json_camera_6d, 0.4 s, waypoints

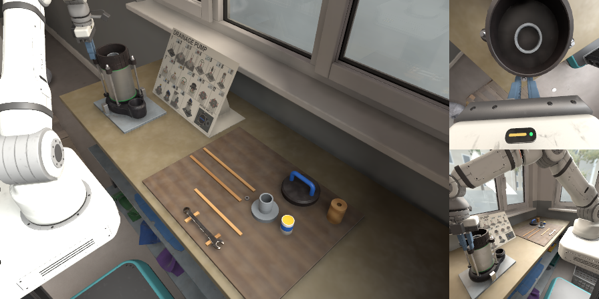R -508 -366 1231, 0 73 69, 13 68 -72, 13. Base. Camera 809, -1 -73 -68
{"arm": {"position": [-0.508, -0.366, 1.231], "rotation": [0.992, -0.090, 0.089, 0.127, 0.683, -0.720], "gripper": 0.013}, "base": [0.000, 0.000, 0.000]}

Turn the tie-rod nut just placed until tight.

{"arm": {"position": [-0.507, -0.369, 1.233], "rotation": [0.854, 0.356, -0.380, -0.521, 0.588, -0.619], "gripper": 0.022}, "base": [0.000, 0.000, 0.000]}
